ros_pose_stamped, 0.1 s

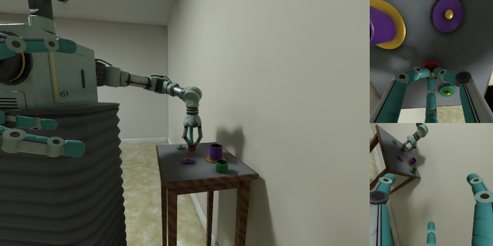R 323 -315 294, 60 78 -15, 75 -49 44, 142, tips 0 -82 147, 71 41 147, -71 41 147. L 473 320 58, 0 0 -100, -75 -66 0, 8, tips 0 13 146, 10 -6 145, -9 -6 145. Camera 522 -544 314, -10 98 -17, 99 10 1
right_pose: {position: {x: 0.3229, y: -0.3145, z: 0.2941}, orientation: {x: -0.587, y: -0.482, z: -0.633, w: 0.149}}
right_gripper: {position: 0.1421}
right_thumb: {thumb_x: 0.0000, thumb_y: -0.0818, thumb_z: 0.1467}
right_index: {index_x: 0.0707, index_y: 0.0408, index_z: 0.1467}
right_middle: {middle_x: -0.0707, middle_y: 0.0408, middle_z: 0.1467}
left_pose: {position: {x: 0.4731, y: 0.3201, z: 0.0575}, orientation: {x: -0.911, y: 0.412, z: -0.001, w: 0.001}}
left_gripper: {position: 0.0079}
left_thumb: {thumb_x: 0.0000, thumb_y: 0.0132, thumb_z: 0.1455}
left_index: {index_x: 0.0103, index_y: -0.0062, index_z: 0.1452}
left_middle: {middle_x: -0.0091, middle_y: -0.0056, middle_z: 0.1452}

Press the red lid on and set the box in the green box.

right_pose: {position: {x: 0.3230, y: -0.3146, z: 0.2939}, orientation: {x: -0.587, y: -0.482, z: -0.633, w: 0.149}}
left_pose: {position: {x: 0.4867, y: 0.3012, z: 0.0924}, orientation: {x: -0.911, y: 0.412, z: -0.001, w: 0.001}}
left_gripper: {position: 0.0000}
left_thumb: {thumb_x: 0.0000, thumb_y: -0.0007, thumb_z: 0.1384}
left_index: {index_x: -0.0074, index_y: 0.0042, index_z: 0.1332}
left_middle: {middle_x: 0.0084, middle_y: 0.0047, middle_z: 0.1341}
